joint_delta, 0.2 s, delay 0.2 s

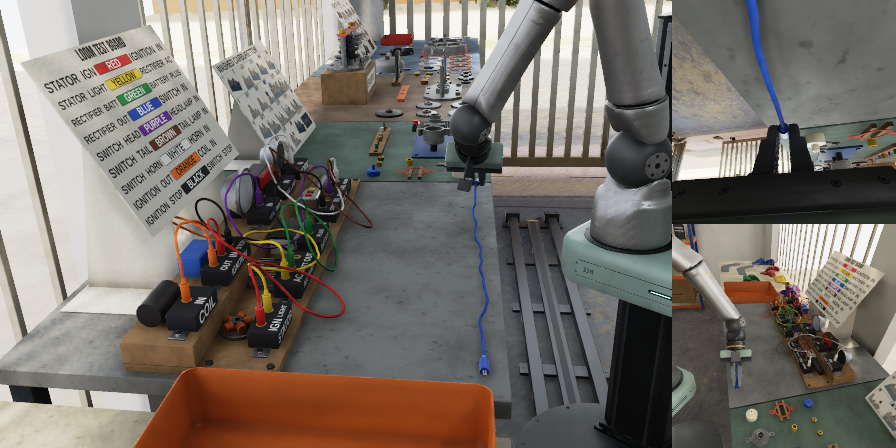R joints 28 10 -20 141 -53 53 -38, 121 -307 35, -58 -37 -72, 54 -84 0, 10. Torso joints 424. Base. Camera 1241 560 527, -59 -71 -39, -75 65 -5

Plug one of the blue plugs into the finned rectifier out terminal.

R529386493409705573294490 B500500500
